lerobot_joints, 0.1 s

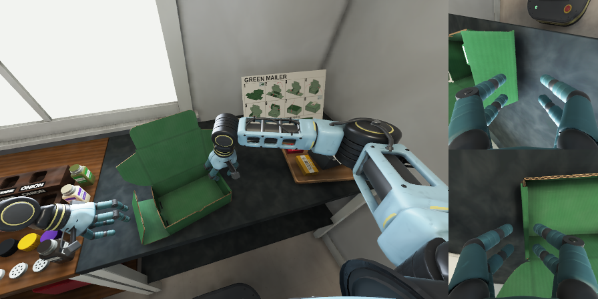R joints 78 37 -89 102 71 -80 -36, 487 -103 104, 16 3 -99, -22 98 0, 30, tips 18 -23 131, 19 23 131, -19 23 131, -19 -23 131. L joints 48 81 -71 114 104 -50 -58, 409 244 75, 12 -54 -83, -18 81 -56, 51, tips 19 33 131, 19 -34 132, -19 -34 131, -19 33 131. Torso joints 712. Base. Head -15 47. Camera 130 -19 612, 66 -18 -73, -26 -97 0
{"right_j1.pos": 77.6, "right_j2.pos": 36.5, "right_j3.pos": -89.0, "right_j4.pos": 102.2, "right_j5.pos": 71.1, "right_j6.pos": -80.5, "right_j7.pos": -35.8, "right_grip.pos": 27, "right_thumb_x.pos": 18.5, "right_thumb_y.pos": -23.2, "right_thumb_z.pos": 130.5, "right_index_x.pos": 18.6, "right_index_y.pos": 23.1, "right_index_z.pos": 130.9, "right_middle_x.pos": -18.6, "right_middle_y.pos": 22.7, "right_middle_z.pos": 130.6, "right_ring_x.pos": -18.6, "right_ring_y.pos": -23.4, "right_ring_z.pos": 130.8, "left_j1.pos": 47.8, "left_j2.pos": 80.7, "left_j3.pos": -70.9, "left_j4.pos": 113.7, "left_j5.pos": 104.4, "left_j6.pos": -50.3, "left_j7.pos": -58.0, "left_grip.pos": 45, "left_thumb_x.pos": 18.6, "left_thumb_y.pos": 33.4, "left_thumb_z.pos": 130.9, "left_index_x.pos": 18.6, "left_index_y.pos": -33.6, "left_index_z.pos": 131.6, "left_middle_x.pos": -18.6, "left_middle_y.pos": -33.5, "left_middle_z.pos": 131.3, "left_ring_x.pos": -18.6, "left_ring_y.pos": 33.5, "left_ring_z.pos": 131.0, "t1.pos": 712.2, "forward.pos": 0.0, "left.pos": 0.0, "turn_left.pos": 0.0, "pan.pos": -14.9, "tilt.pos": 47.0}

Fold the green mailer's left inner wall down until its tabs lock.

{"right_j1.pos": 78.4, "right_j2.pos": 34.1, "right_j3.pos": -87.7, "right_j4.pos": 94.2, "right_j5.pos": 79.4, "right_j6.pos": -85.8, "right_j7.pos": -42.5, "right_grip.pos": 27, "right_thumb_x.pos": 18.4, "right_thumb_y.pos": -23.8, "right_thumb_z.pos": 130.5, "right_index_x.pos": 18.6, "right_index_y.pos": 23.0, "right_index_z.pos": 130.9, "right_middle_x.pos": -18.6, "right_middle_y.pos": 22.6, "right_middle_z.pos": 130.4, "right_ring_x.pos": -18.6, "right_ring_y.pos": -23.3, "right_ring_z.pos": 130.9, "left_j1.pos": 44.5, "left_j2.pos": 79.5, "left_j3.pos": -71.6, "left_j4.pos": 110.4, "left_j5.pos": 109.7, "left_j6.pos": -45.8, "left_j7.pos": -65.6, "left_grip.pos": 45, "left_thumb_x.pos": 18.6, "left_thumb_y.pos": 33.8, "left_thumb_z.pos": 130.8, "left_index_x.pos": 18.6, "left_index_y.pos": -33.3, "left_index_z.pos": 131.6, "left_middle_x.pos": -18.6, "left_middle_y.pos": -33.2, "left_middle_z.pos": 131.2, "left_ring_x.pos": -18.6, "left_ring_y.pos": 33.1, "left_ring_z.pos": 131.0, "t1.pos": 712.2, "forward.pos": 0.0, "left.pos": 0.1, "turn_left.pos": 0.0, "pan.pos": -14.9, "tilt.pos": 47.0}
